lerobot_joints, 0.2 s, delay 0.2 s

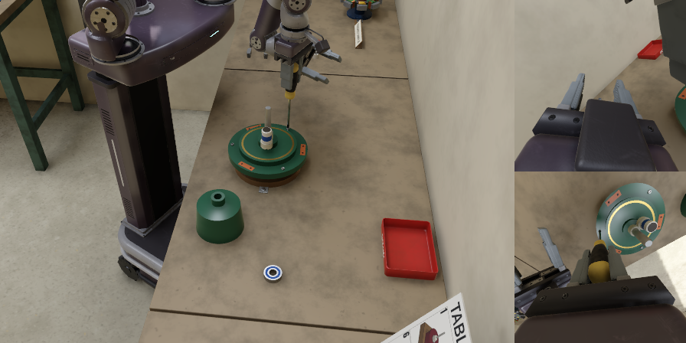R joints -34 30 21 87 1 44 -148, 414 49 220, -3 -1 -100, 2 -100 1, 30. L joints -4 28 66 103 0 -104 -40, 463 164 214, 100 -6 -7, -9 -76 -64, 56. Torso joints 783. Base. Camera 1015 -925 944, -44 60 -67, 81 58 -1
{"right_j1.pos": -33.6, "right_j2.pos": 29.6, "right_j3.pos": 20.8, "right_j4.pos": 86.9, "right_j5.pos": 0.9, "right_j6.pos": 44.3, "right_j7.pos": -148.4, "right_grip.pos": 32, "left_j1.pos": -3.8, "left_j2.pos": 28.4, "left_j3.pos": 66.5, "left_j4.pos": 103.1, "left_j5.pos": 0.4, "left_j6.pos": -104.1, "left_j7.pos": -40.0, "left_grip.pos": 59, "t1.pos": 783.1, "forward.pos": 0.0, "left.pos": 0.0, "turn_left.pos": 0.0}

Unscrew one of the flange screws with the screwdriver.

{"right_j1.pos": -33.7, "right_j2.pos": 28.3, "right_j3.pos": 21.2, "right_j4.pos": 87.8, "right_j5.pos": 0.8, "right_j6.pos": 43.5, "right_j7.pos": -153.7, "right_grip.pos": 22, "left_j1.pos": -3.8, "left_j2.pos": 28.3, "left_j3.pos": 66.5, "left_j4.pos": 103.2, "left_j5.pos": 0.4, "left_j6.pos": -104.2, "left_j7.pos": -40.0, "left_grip.pos": 59, "t1.pos": 782.9, "forward.pos": 0.0, "left.pos": 0.1, "turn_left.pos": 0.0}
